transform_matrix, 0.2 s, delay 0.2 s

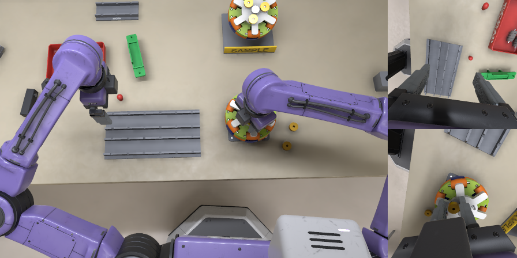R 426 -2 99, 0 0 -100, 80 59 0, 31. L 437 362 177, 0 0 -100, 100 8 0, 94. Base. Camera 142 132 963, 29 1 -96, 5 -100 0
right matrix: -0.593 0.805 0.000 0.426 0.805 0.593 0.003 -0.002 0.002 0.001 -1.000 0.099; gripper: 0.031
left matrix: -0.076 0.997 -0.003 0.437 0.997 0.076 -0.001 0.362 -0.001 -0.003 -1.000 0.177; gripper: 0.094
base: 0.000 0.000 0.000

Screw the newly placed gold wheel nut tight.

right matrix: -1.000 -0.019 -0.004 0.422 -0.019 1.000 0.000 -0.010 0.004 0.000 -1.000 0.099
left matrix: -0.076 0.997 -0.003 0.437 0.997 0.076 -0.001 0.361 -0.001 -0.003 -1.000 0.177
